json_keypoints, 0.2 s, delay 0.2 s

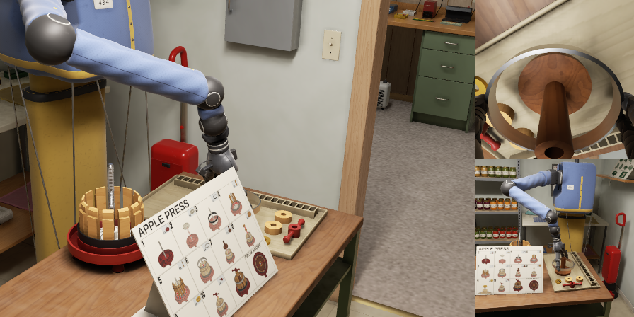R 757 -94 82, 6 26 -96, -97 26 1, 152, tips 0 -93 176, 15 90 177, -15 92 177. Camera 1908 -1496 948, -58 72 -37, 77 64 5
{"arm": {"points": [749.9, -125.6, 197.5, 840.2, -116.5, 81.0, 673.7, -72.1, 82.8], "thumb": [0.0, -93.3, 175.7], "index": [15.2, 89.5, 177.2], "middle": [-15.2, 92.0, 177.0]}}

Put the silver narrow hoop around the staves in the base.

{"arm": {"points": [733.4, -151.0, 308.7, 821.1, -145.7, 191.9, 662.4, -94.2, 194.3], "thumb": [0.0, -50.2, 184.1], "index": [15.2, 51.2, 184.4], "middle": [-15.2, 58.1, 185.0]}}
